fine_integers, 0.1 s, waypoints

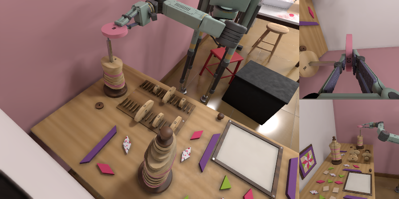R 738 -365 371, 95 -28 -14, 10 -15 98, 15. Base. Camera 1310 16 695, -61 -24 -76, -43 90 6
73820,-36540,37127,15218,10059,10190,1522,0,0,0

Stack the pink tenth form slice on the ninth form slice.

73261,-41116,34413,13039,10867,10734,833,3,4,1
